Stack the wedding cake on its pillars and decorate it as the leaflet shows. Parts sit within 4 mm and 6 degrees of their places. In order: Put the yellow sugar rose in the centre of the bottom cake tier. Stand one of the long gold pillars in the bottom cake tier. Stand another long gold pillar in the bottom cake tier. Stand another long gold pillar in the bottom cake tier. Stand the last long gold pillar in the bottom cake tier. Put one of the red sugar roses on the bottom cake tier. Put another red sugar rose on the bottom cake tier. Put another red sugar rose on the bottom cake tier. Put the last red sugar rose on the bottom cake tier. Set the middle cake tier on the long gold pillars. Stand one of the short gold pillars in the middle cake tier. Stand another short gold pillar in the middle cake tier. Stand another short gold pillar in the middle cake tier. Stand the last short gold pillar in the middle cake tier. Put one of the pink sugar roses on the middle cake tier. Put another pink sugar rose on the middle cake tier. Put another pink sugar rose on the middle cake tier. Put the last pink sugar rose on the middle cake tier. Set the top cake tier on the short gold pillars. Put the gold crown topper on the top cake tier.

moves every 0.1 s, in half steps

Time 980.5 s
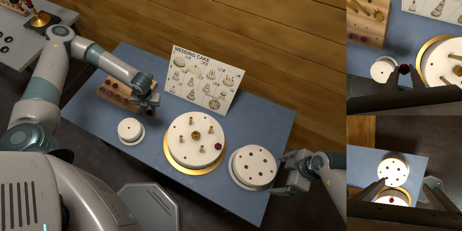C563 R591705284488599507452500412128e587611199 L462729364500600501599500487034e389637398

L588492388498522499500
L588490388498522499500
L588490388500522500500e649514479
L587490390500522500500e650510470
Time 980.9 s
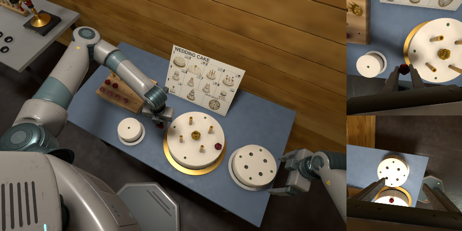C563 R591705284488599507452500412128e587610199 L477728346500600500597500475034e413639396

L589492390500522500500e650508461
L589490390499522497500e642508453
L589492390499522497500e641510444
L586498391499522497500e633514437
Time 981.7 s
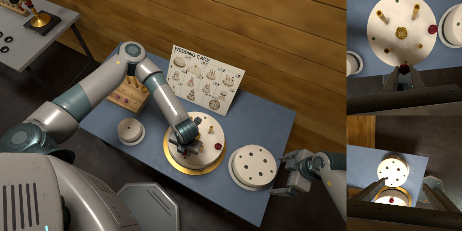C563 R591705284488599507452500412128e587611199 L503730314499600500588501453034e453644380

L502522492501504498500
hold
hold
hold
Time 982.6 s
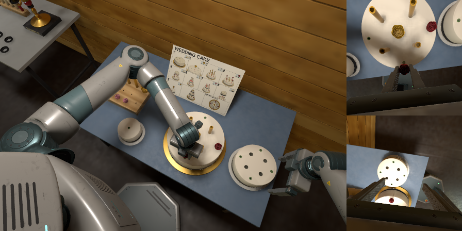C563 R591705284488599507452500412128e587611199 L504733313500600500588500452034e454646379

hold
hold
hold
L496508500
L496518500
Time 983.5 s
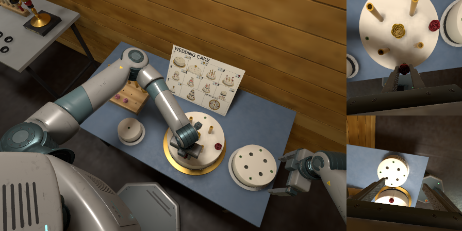C563 R591705284488599507452500412128e587611199 L504738314500600500588500452034e454649379

L496520498
L498524499
L500528500
L497534501
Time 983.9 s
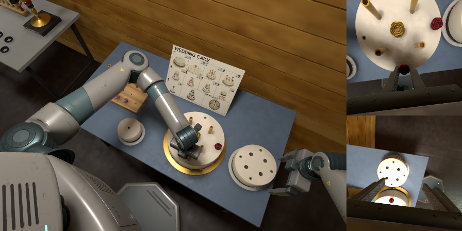C563 R591705284488599507452500412128e587611199 L504742314500600500588500452034e454652378

L497534501
L496530500
L497522501
L498514499
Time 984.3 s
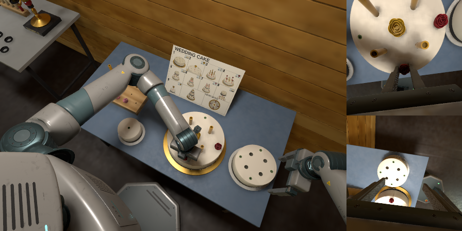C563 R591705284488599507452500412128e587611199 L504747314500600500588500452034e453655377

hold
hold
hold
L498502499500500500513
hold
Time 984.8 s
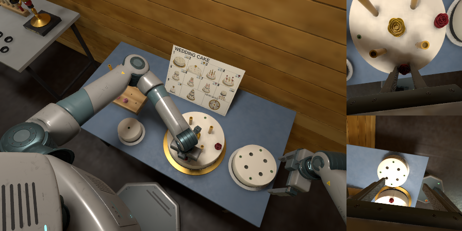C563 R591705284488599507452500412128e587611199 L504748314500600500588500452047e453656377

hold
L496496500
L496480500e499484506
L497454501e502466510
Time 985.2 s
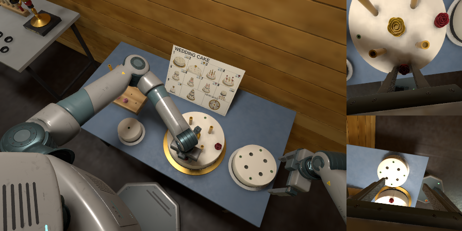C563 R591705284488599507452500412128e587611199 L504747314500600500587500452047e453656377

L493422505e498446517
L483394516e486426529
L463390537500498500500
L441406564500492500500
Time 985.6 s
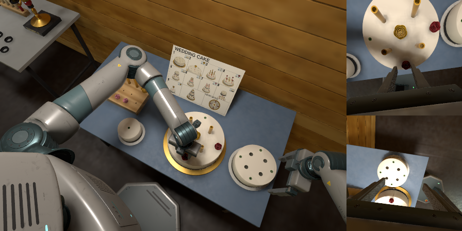C563 R591705284488599507452500412128e587610199 L502733316500600500588500452047e451645381

L420442587500486500500
L406476601500482500500
L401502607499480502500e358486558
L399514610499478502500e352494548
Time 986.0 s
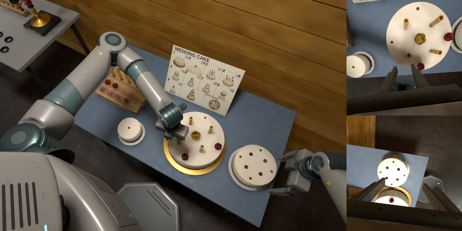C563 R591705284488599507452500412128e587611199 L488726331500600500592500460047e432640391

L399518610500478500500e348492539
L400520609500480500500
L398520608500480500500
L399520610500480500500
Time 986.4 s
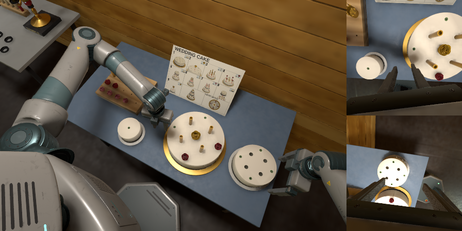C563 R591705284488599507452500412128e587610199 L473730349500600500596500471047e406639397

L399520610502478501500e355492503
L399522610502480501500e361490495
L400520609502480501505e369488488
L402520609500480500500e375490481
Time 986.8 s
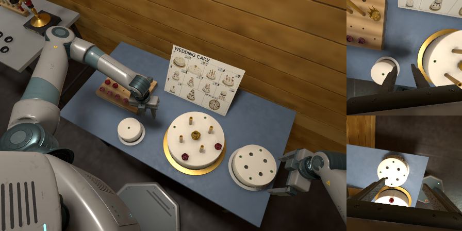C563 R591705284488599507452500412128e587611199 L456733367500600500598500482052e382638397

L402520609500478500500
L400520609500478500500
L400520609502480501500
L399518610502480501500
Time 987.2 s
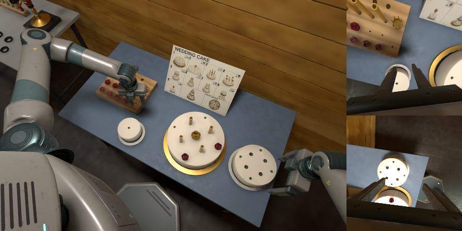C563 R591705284488599507452500412128e587611199 L441737385500600499600500494052e362636393

L400520609502480501500e427494472
L402520609502478501500e435490474
L402520609502478501500
L402518609502480501500
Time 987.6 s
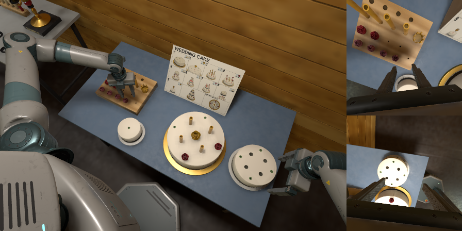C563 R591705284488599507452500412128e588610199 L425740404500600500600500506052e350635388

L402518609500480500500
L400518609502480501500
L401522607503480499500
L405530604503480499500
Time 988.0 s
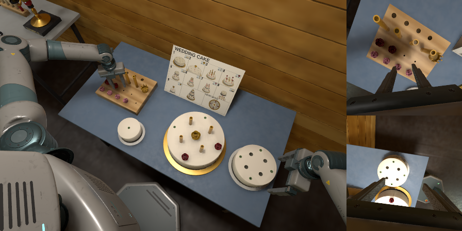C563 R591705284488599507452500412128e588610199 L409744422500600499599500517052e344635385

L419540589502480501500e511510505
L444552561502484501500
L469548534502488501500
L487532512
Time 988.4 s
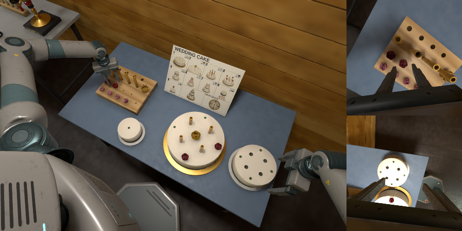C563 R591705284488599507452500412128e587611199 L398752434500600499596500527052e345638385

L495514502
hold
hold
hold
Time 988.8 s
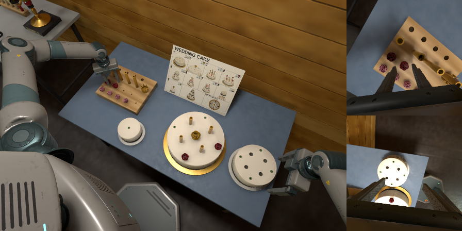C563 R591705284488599507452500412128e587611199 L397754434500600500596500528052e346638386

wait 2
L502496496
L503496495
L503496495
hold
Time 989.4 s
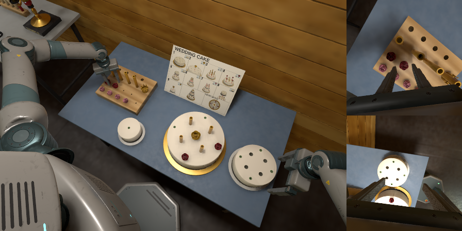C563 R591705284488599507452500412128e587611199 L398754434500600500596500528052e346638386

hold
hold
L499512497
L499526497
L497540496
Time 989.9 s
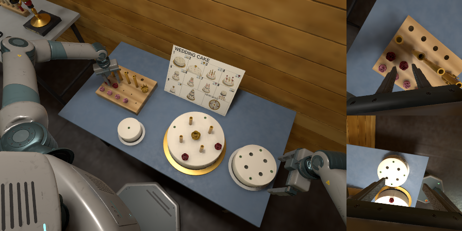C563 R591705284488599507452500412128e587611199 L398755434500600500596500528052e347639386

L499544497
L501538498
L499530497
L501518498
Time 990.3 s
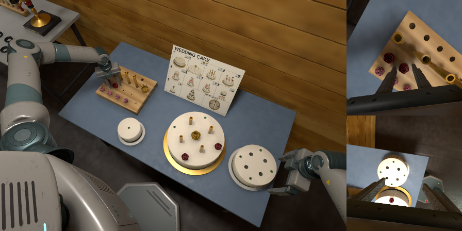C563 R591705284488599507452500412128e587611199 L398762434500600500596500528052e349642387

L499510497
hold
hold
hold
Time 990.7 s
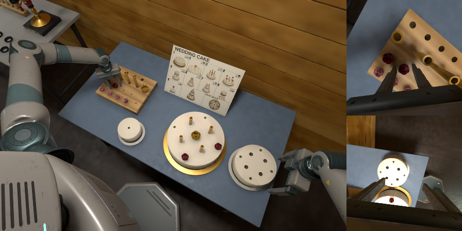C563 R591705284488599507452500412128e587611199 L398764434500600500596500528052e350643387

L501498498500500500480
hold
hold
L499498497500500500496
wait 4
L496498498
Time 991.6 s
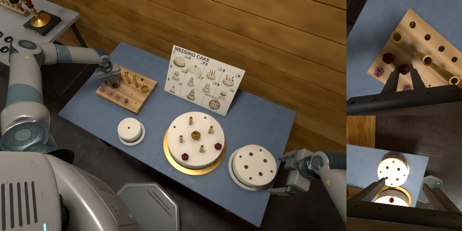C563 R591705284488599507452500412128e587611199 L398764434500600500596500528034e350643387

hold
hold
hold
hold
L501472498
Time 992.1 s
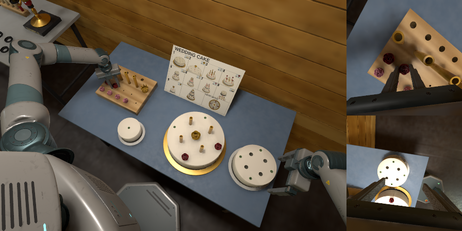C563 R591705284488599507452500412128e587611199 L397764434500600500596500528034e350643387

L501442498
L504404496
L513384491e468456488
L540386478500506500500
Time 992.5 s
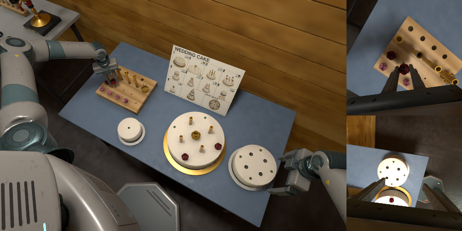C563 R591705284488599507452500412128e587611199 L399750433500600500596500528034e345638385

L570404464500510500500
L600436450500516500500
L615460442500518500500
L624476437500520500500e564496533
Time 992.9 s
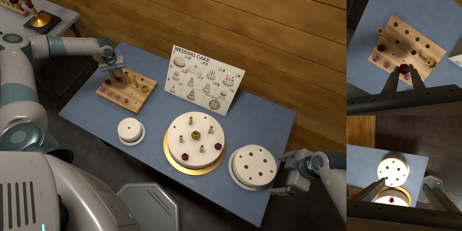C563 R591705284488599507452500412128e588611200 L414739426500600500598500519034e346635386

L626480436500520500500
L626482436500522500500
L626482436498522499500
L626484436498522499500
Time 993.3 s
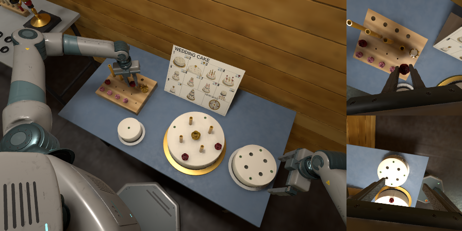C563 R591705284488599507452500412128e587611199 L435737416500600500600500507034e359634392

L626484436500520500500
L626484436500520500500e612502527
L627484434500520500500e613498524
L626484436499522497500
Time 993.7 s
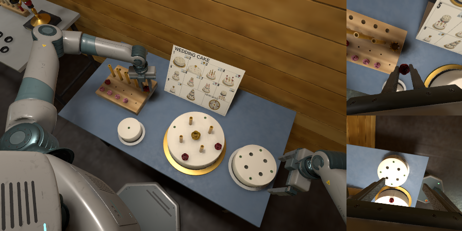C563 R591705284488599507452500412128e587611199 L456734405500600500600501496034e375635396

L626484436499522497500
L626482436499520497500
L626482436500520500500e628502504
L625484435500520500500e633500498
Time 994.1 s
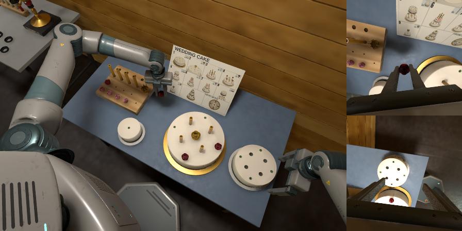C563 R591705284488599507452500412128e587611199 L477732395500600500599500484034e394635398

L626484436500522500500e634498492
L626484438501522498500
L626484438501522498500
L624482437501520498500
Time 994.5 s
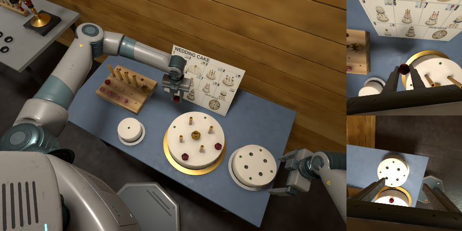C563 R591705284488599507452500412128e587611199 L498730385500600500596500472034e415635396

L625484435501520498500
L625484435501520498500e628502460
L626484438501522498500e627502452
L623490439500520500500e629502444
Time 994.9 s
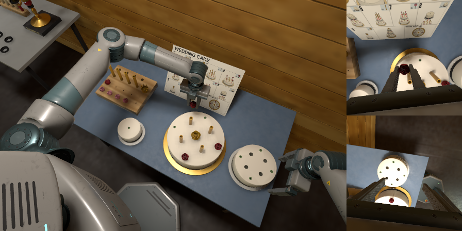C563 R591705284488599507452500412128e587610199 L518727375500600500592500461034e435635390

L617502442500520500500
L588524455501518498500
L555538472501514498500
L522536488
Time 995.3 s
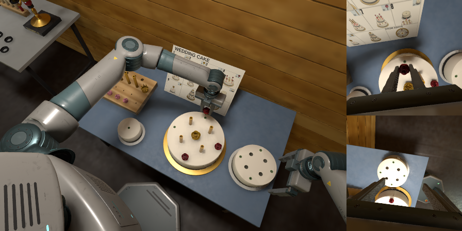C563 R591705284488599507452500412128e587611199 L533731368499600500588501453034e451638382

hold
hold
hold
L498498499
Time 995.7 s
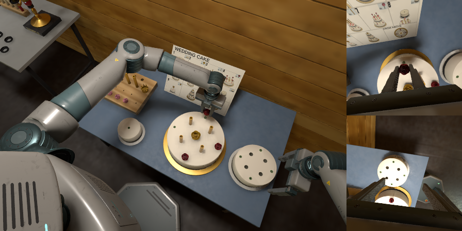C563 R591705284488599507452500412128e587610199 L533733368500600500588500452034e452640381

hold
hold
hold
L495498502
hold
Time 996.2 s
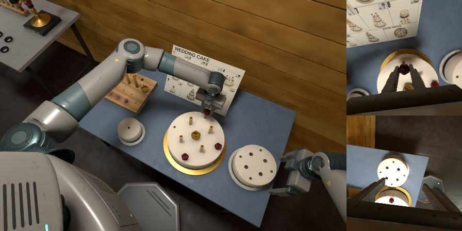C563 R591705284488599507452500412128e587611199 L533733368500600500588500452034e452640381

L496496503
hold
hold
L497508501
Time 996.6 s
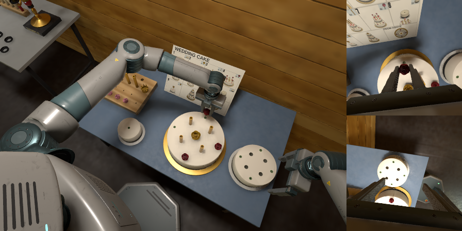C563 R591705284488599507452500412128e587611199 L533733368500600500588500452034e452640381

L495518502
L495524502
L496524503
L497520501
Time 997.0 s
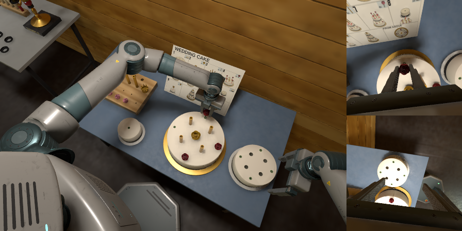C563 R591705284488599507452500412128e587611199 L533736369500600500588500452034e452642381

L498518499
L498520499
L496522498
L496530500
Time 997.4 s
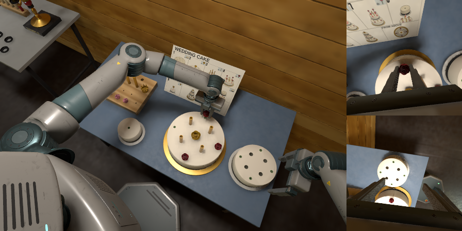C563 R591705284488599507452500412128e587611199 L533740369500600500588500452034e453645380

L496534500
L497534501
L497530501
L498520499
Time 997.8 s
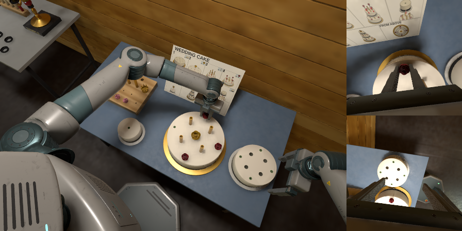C563 R591705284488599507452500412128e587611199 L533746369500600500588500452034e453648379

L498514499e508504493
Le510500494
hold
hold
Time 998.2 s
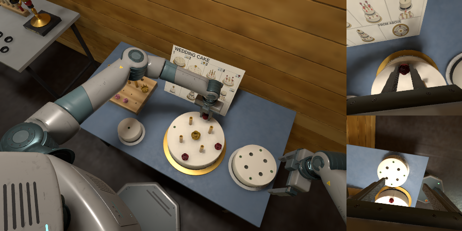C563 R591705284488599507452500412128e587611199 L533747369500600500588500452034e454649379

hold
L496498500500500500513
hold
hold
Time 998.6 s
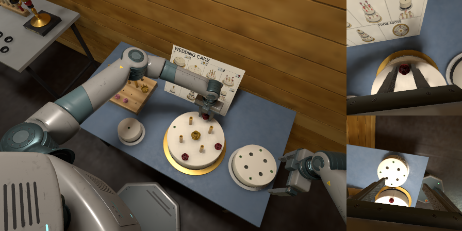C563 R591705284488599507452500412128e587611199 L533748369500600500588500452047e454648379

hold
L498484499
L498458499
L487428504
L463408515
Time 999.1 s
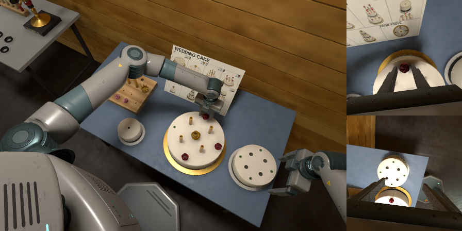C563 R591705284488599507452500412128e587611199 L533743369500600500588500452047e453646380

L433418531500498500500
L402450547500496500500e408464552
L382484557498494499500e392480553
L371506560497494501500e388488549
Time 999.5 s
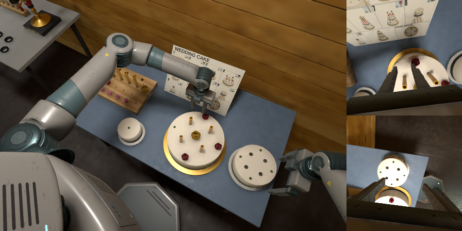C563 R591705284488599507452500412128e587610199 L520733375500600501588500453047e439638388

L368516561497494501500
L368518561499494502500
L368518561500494500500
L368518561500492500500
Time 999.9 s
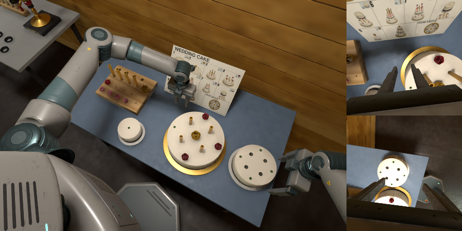C563 R591705284488599507452500412128e587611199 L499736385500600500590500456047e419638395

L367520563e384502517
L367520563499492502500e386496512
L368520561
L370520562500492500500
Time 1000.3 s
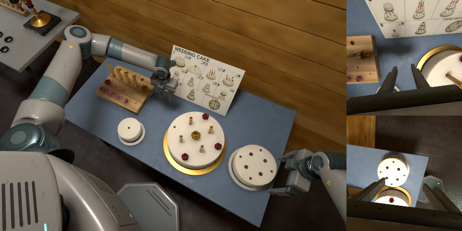C563 R591705284488599507452500412128e587611199 L477739396500600500592500460047e399638398

L370518562500494500505
L370518562500492500500
L368518561e401496488
L368518561502494501500
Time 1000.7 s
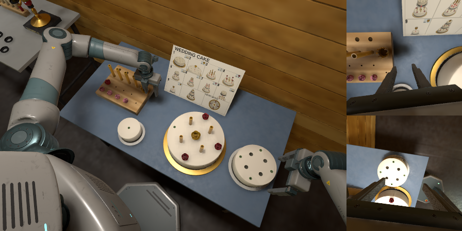C563 R591705284488599507452500412128e587611199 L457742406501600500593499464052e379638397

L368520561502494501500
L370520562502492501500
L370520562500492500500
L370518562500492500500
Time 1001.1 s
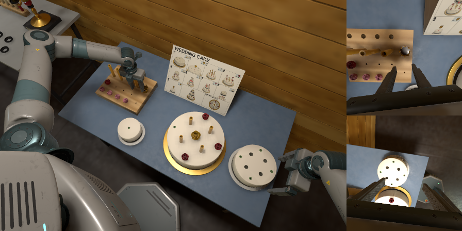C563 R591705284488599507452500412128e587611199 L435746417500600500594500467052e364638393

L370518562
L368518561500494500500e437498475
L370518562502494501500e446496477
L368518561502492501500e451498477
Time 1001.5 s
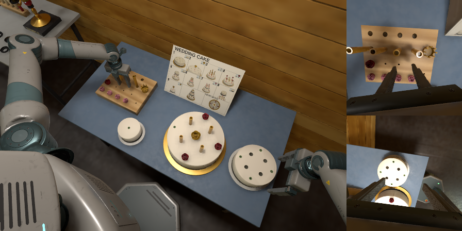C563 R591705284488599507452500412128e587610199 L414749427501600500596499470052e352638388

L371518560502492501500e462500483
L371516560
L382514557500494500500
L400512546
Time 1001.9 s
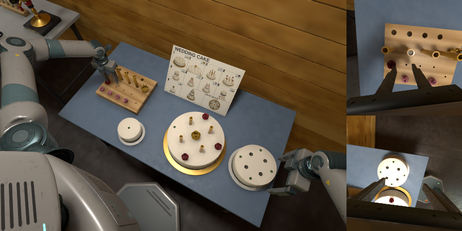C563 R591705284488599507452500412128e587611199 L393753437500600500597499474052e345638385

L432508533502496501500
L462504517
hold
hold
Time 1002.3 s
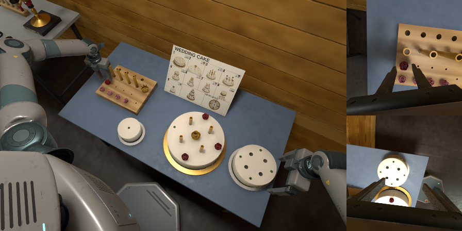C563 R591705284488599507452500412128e587611199 L385754442500600500597500476052e343638384

hold
hold
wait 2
L502496496
L503496495
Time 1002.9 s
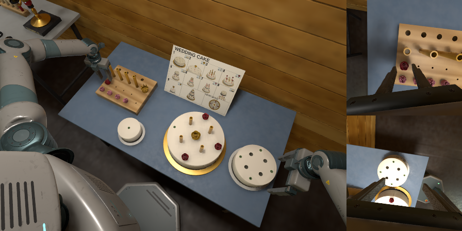C563 R591705284488599507452500412128e587611199 L385754442500600500597500476052e343638384

hold
hold
L499498497
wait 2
L497510496
L495524497
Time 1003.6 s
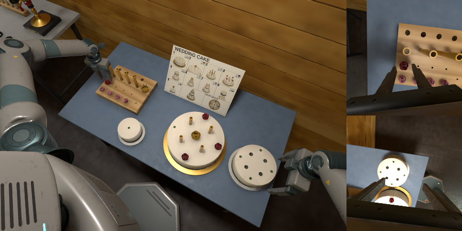C563 R591705284488599507452500412128e587611199 L385754441500600500597500476052e343638384

L496538496
L499544497
L501540498
L500530500
